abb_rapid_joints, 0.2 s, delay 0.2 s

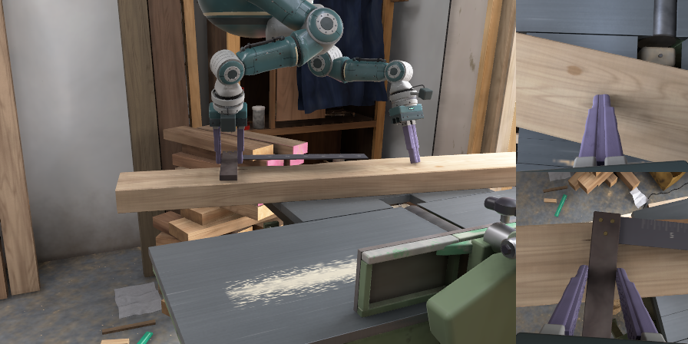R joints 61 -21 141 137 -45 -84 -70, 25 -204 102, -16 33 -93, 90 44 0, 38. L joints 22 2 -17 71 16 -72 157, 412 94 69, 29 -22 -93, -60 -80 0, 0. Torso joints 695. Camera 508 -1148 394, -38 88 -29, 92 40 0
T_ROB_R: MoveAbsJ [60.5,-20.9,141.5,136.6,-44.8,-84.5,-70.5], vmax, fine, tool0;
T_ROB_R: g_MoveTo 37.7;
T_ROB_L: MoveAbsJ [21.6,1.9,-17.2,71.2,15.9,-71.7,157.2], vmax, fine, tool0;
T_ROB_L: g_MoveTo 0.0;
Set_torso [695.2];

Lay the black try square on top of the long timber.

T_ROB_R: MoveAbsJ [62.5,-20.2,144.0,137.2,-45.2,-81.6,-76.0], vmax, fine, tool0;
T_ROB_R: g_MoveTo 0.2;
T_ROB_L: MoveAbsJ [21.6,1.8,-17.3,70.2,15.8,-70.9,157.1], vmax, fine, tool0;
